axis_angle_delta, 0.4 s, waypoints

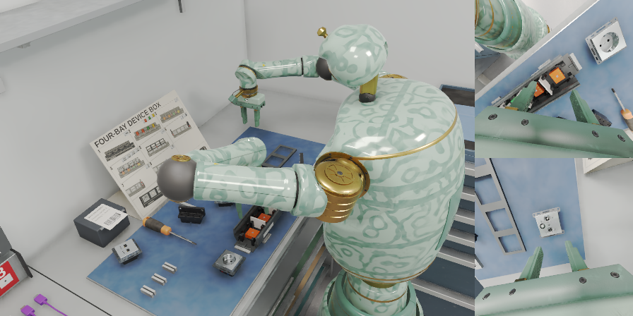R 601 -315 117, 0 -1 -100, 100 -2 0, 44. L 349 125 104, 0 -1 -100, 76 65 0, 67. Base. Camera -121 884 904, 46 -69 -56, -86 -51 -8

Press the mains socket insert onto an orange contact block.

right position: 0.0 0.0 0.0
left position: 0.0 10.4 -0.6; rotation: 0.02 0.01 -1.00 29.1
base: 0.0 0.0 0.0
